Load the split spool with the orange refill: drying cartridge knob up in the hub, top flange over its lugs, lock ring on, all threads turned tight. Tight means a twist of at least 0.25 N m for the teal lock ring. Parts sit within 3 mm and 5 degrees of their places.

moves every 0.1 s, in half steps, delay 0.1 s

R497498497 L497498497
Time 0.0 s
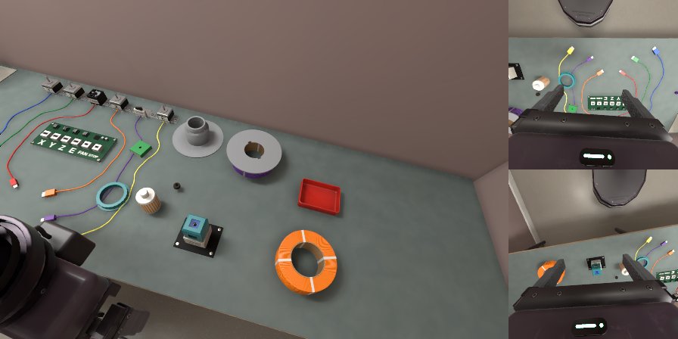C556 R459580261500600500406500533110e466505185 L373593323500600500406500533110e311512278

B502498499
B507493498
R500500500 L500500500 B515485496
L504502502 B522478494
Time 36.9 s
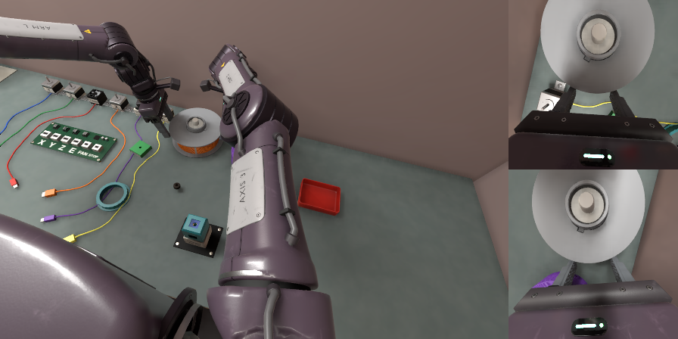C556 R485651393475597500499500600064e506563314 L440650392522597500500500400064e377552340

R517480493501502502460e507498500 L481464491500494500540
R510468490501502504460e512488499 L475464464500466503500
R501460487501506509460e529478499 L467474435499434508500
R491464480501516526460e578480492 L459492417497414509500
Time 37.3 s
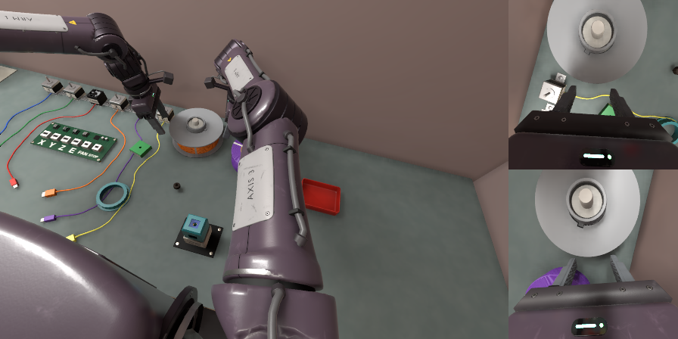C556 R487645393473596501501499600053e511558314 L435644387520598504518500402064e366549336

R480470475503524547462 L458504408494408509500
R477474477506528554500 L458510405492406510500
R477478482509530555500 L459512407491404509500e471510483
R479484483512528552500 L456514406491404504500e473510482
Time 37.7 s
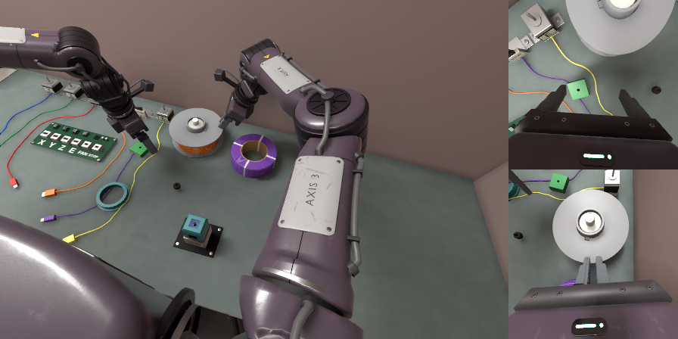C556 R482639389444582512519499598005e541563305 L425645367508599510578500437104e355552330

R480488485513526547500 L455514404491404504500e470514482
R482494485511522541500 L457514403490406502500e476516483
R488502489511518534500 L460512408488412501500
R493512493509512523500 L467512421490422500500
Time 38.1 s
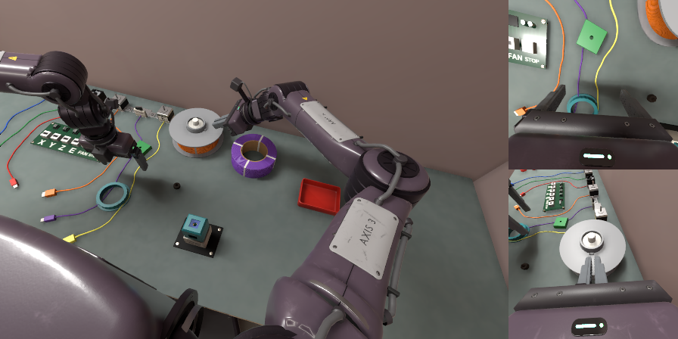C556 R478637386425558531538500593005e555577292 L415648347500600506600500504104e347555325

R495518493506508513500 L473510436492436499500
R498514497 L481506455494454499500
R500510497 L488502469497470500500
L495500482497484500500
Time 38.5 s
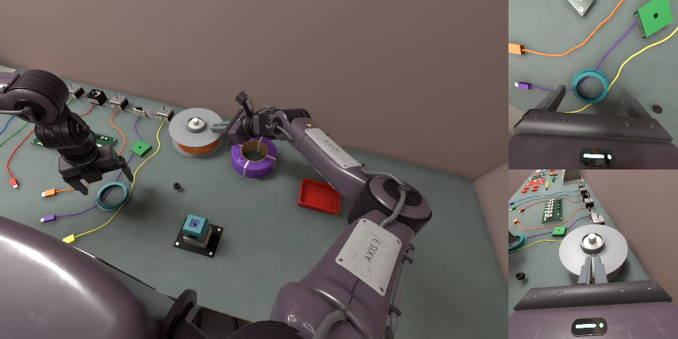C556 R477640386422550537542499591005e556581290 L410650334499600500589500546104e342558320

R500502497 L499500491
hold
L502500499500500500500
hold
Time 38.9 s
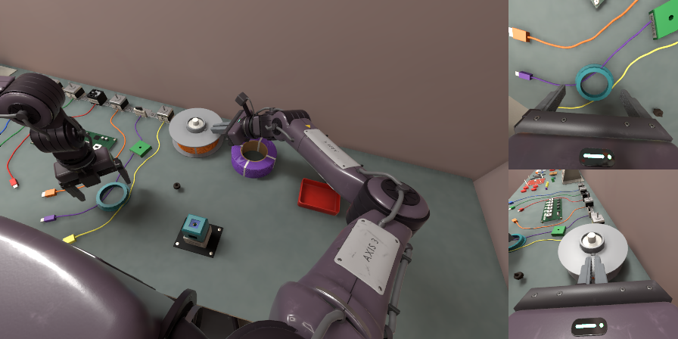C556 R477641386422551537542499591005e556581290 L409650333500600499586501550104e342558319

L499498498
hold
L500498497
hold
L503498498
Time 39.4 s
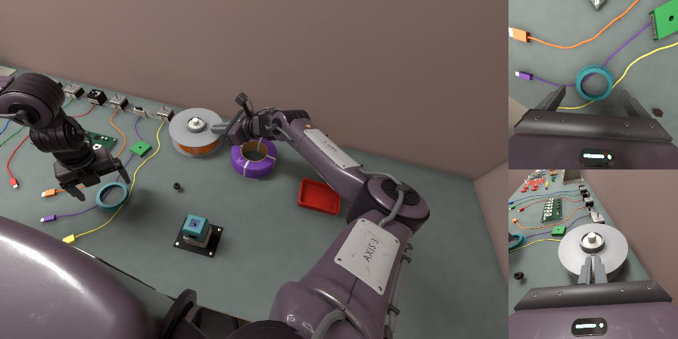C556 R477641386422551537542499591005e556581290 L409650333500600499586501550104e341558319

R503498498 L507498500
R505498497
hold
hold
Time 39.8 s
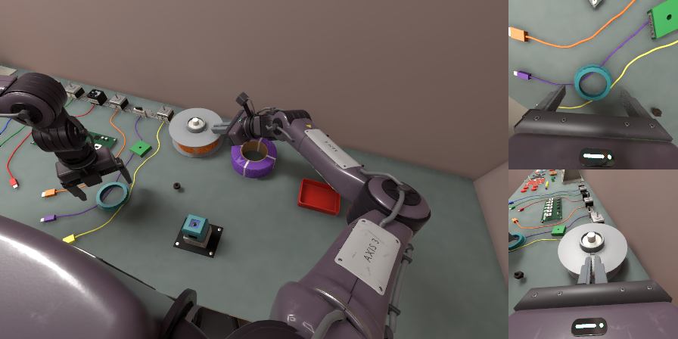C556 R478641386422551537542499591005e556581290 L410650333500600499586501550104e342558320

hold
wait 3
L500514497502500499500
L499528498
L499532498
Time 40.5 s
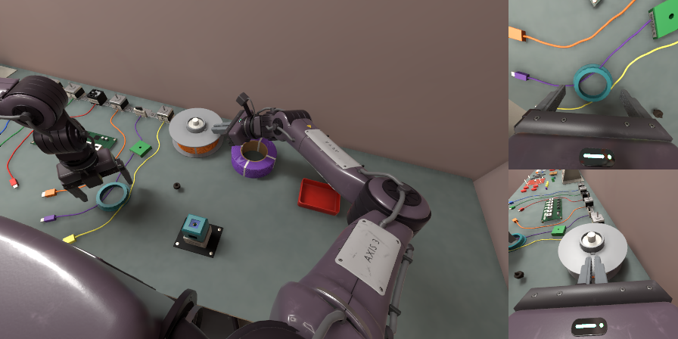C556 R478641386422551537542499591005e556581290 L410653333500600500586500550104e342559320

L500532497
L500524497
L500514497e505500507
L500506497
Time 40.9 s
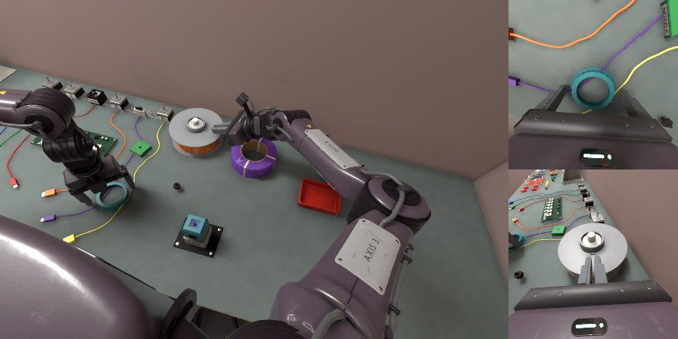C556 R478641386422551537542499591005e556581290 L410659333500600500586500550104e343561321

hold
hold
L499498498500500500460
L499498498500500500460
L502498499503500500460
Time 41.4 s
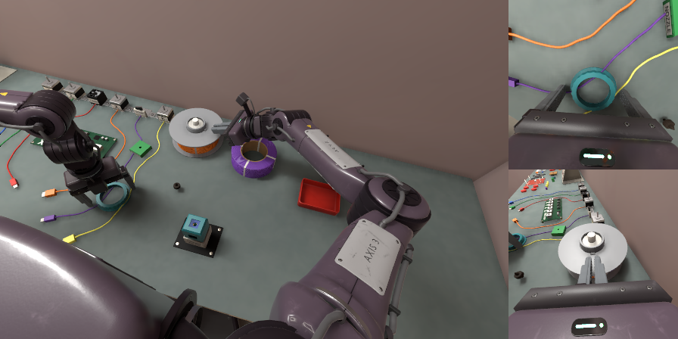C556 R478641386422551537542499591005e556581290 L410659333500600500586500550100e343561321

L502498499503500500460
L500500497500500500500
hold
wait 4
L507486503498490501500
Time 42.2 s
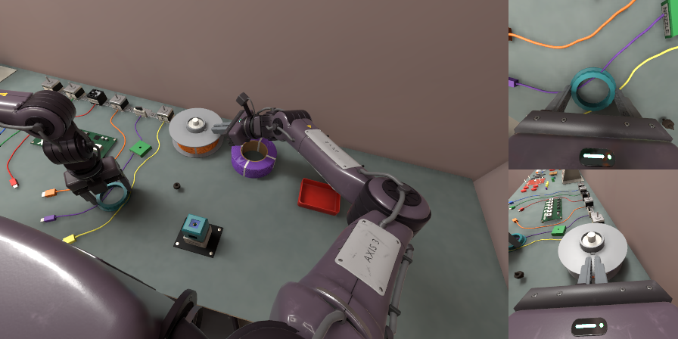C556 R478641386422551537542499591005e556581290 L410659333500600501586500550081e343561321

L517472510498474501500
L530464523500454500500
Re496500505 L541464530500436500500e537484532
L547466536500428500500e552470539
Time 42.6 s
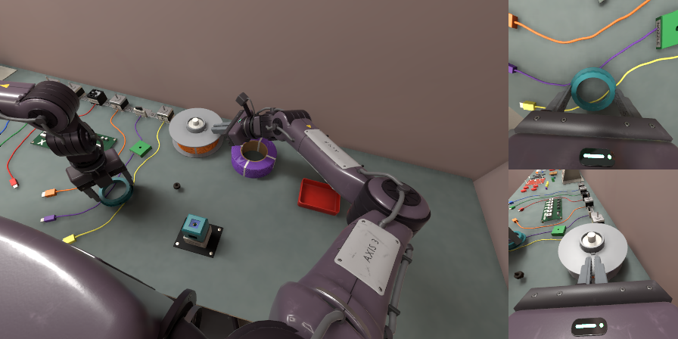C556 R478641386422551537542499591005e556581290 L415653337500600500570500571081e348558326

L549468539500424500500e556470539
L550470541500422500500e556466534
L551470542500422500500e558456530
L552470549502424499500e557466526
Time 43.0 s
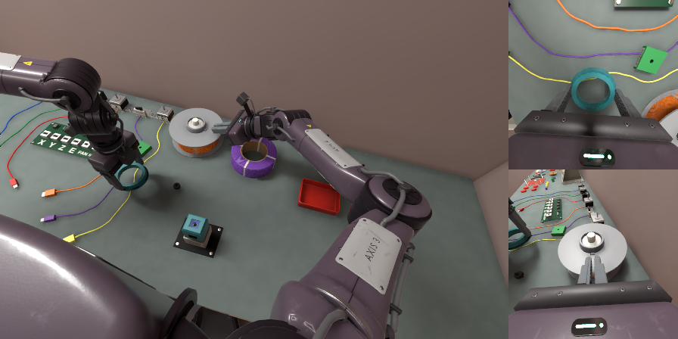C556 R478641386422551537542499591005e556582290 L426647346500600499519501598081e360550333

L552470554502424499500e563468524
L554472560500422500500e566478525
L556472563500422500500e569482522
L557472568502424499500e571482518
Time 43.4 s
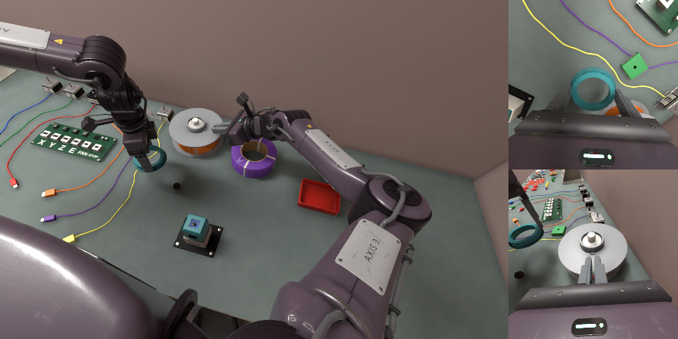C556 R478641386422551537542499591005e556581290 L438640359500600499460501592081e374544338

L557470575502426499500e576494518
L554472574500428500500e581496514
L554476574500430500500e589494509
L553478575502432499500e592504506
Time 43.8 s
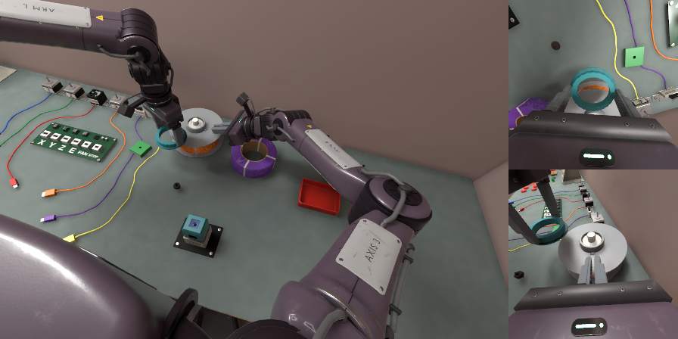C556 R478641386422551537542499591005e556581290 L451635376500600499417500556081e392542341

L548484569502436499500
L540494557502446499500
L530506543503458500500
L516512523503476500500
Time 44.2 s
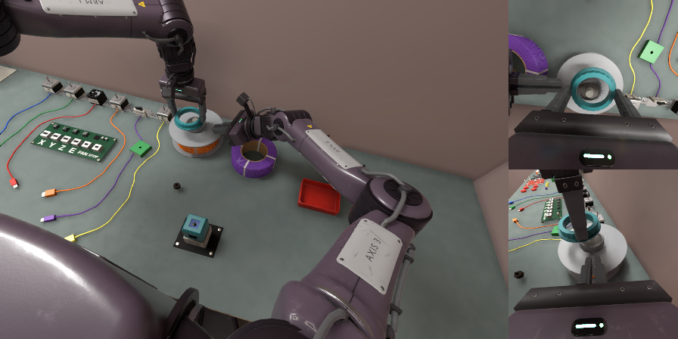C556 R478641386422550537542499591005e556581290 L461632390500600500401500514081e409546341

L505516507
L497510500
L496502498500500500500
hold
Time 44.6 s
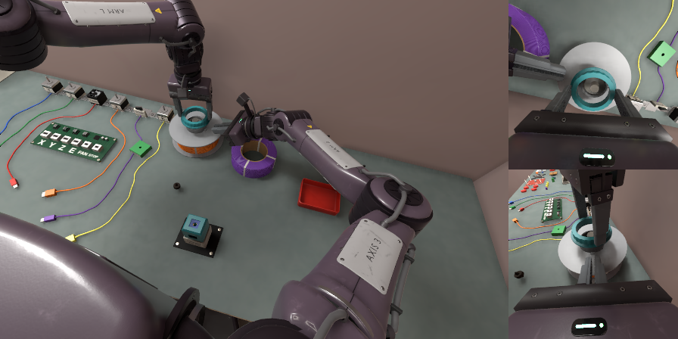C556 R478641386422550537542499591005e556581290 L463635393500600501400500507081e411548341

hold
hold
hold
L495500496
L492498496
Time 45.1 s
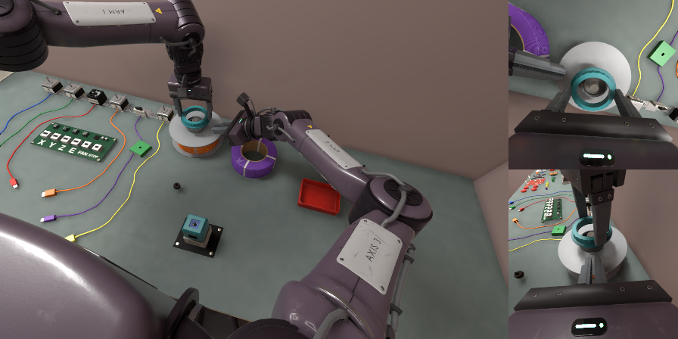C556 R478641386422550537542499591005e556581290 L463635393500600500400500507081e411548341

hold
hold
hold
hold
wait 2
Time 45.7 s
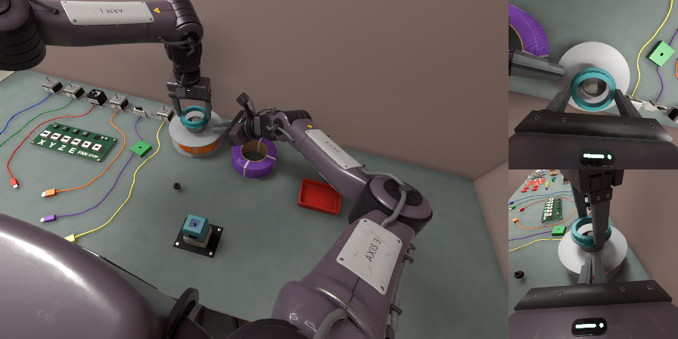C556 R478641386422550537542499591005e556581290 L462635393500600500400500507081e411548341

hold
hold
R496500498
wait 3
R499500498498500501500 L498506497
R499502498 L499514496498498501500
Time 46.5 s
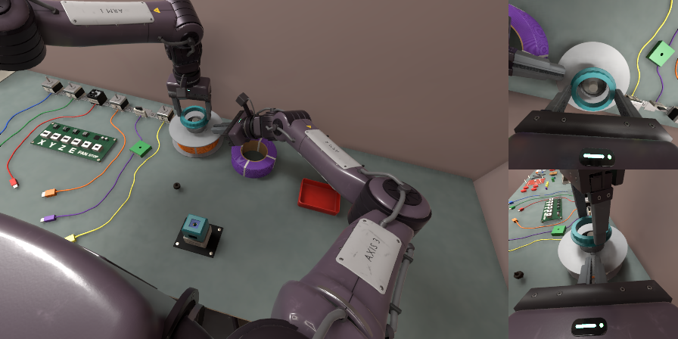C556 R478641386422550537542500591005e556581290 L462636393500600500400500507081e411549341

R498504497 L499516496
R498506497 L498516497
R498506497 L498516497
R499504498 L498516497
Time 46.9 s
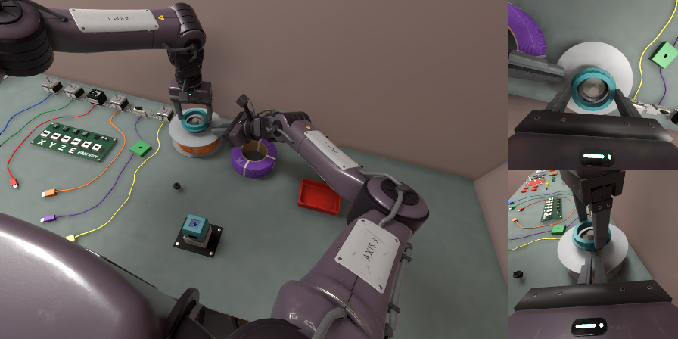C556 R478643386422550537542500591005e555582290 L463640393499600499400499506081e412551341

R499504498501498502500 L495512496
L498510497
R498500497500500500500
hold
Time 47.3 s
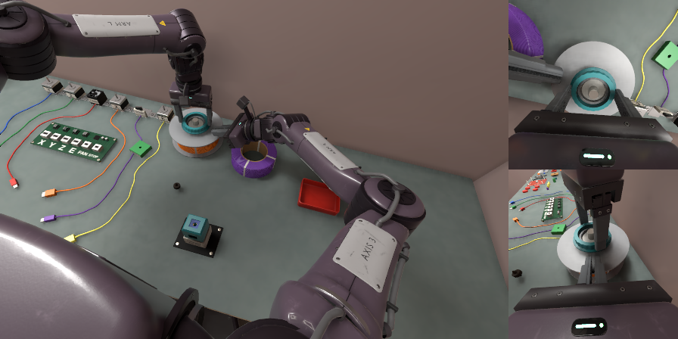C556 R478643386421550536542500591005e555583290 L462642393499600499400499506081e413552341

hold
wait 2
R499500498
R500504500
R499510498
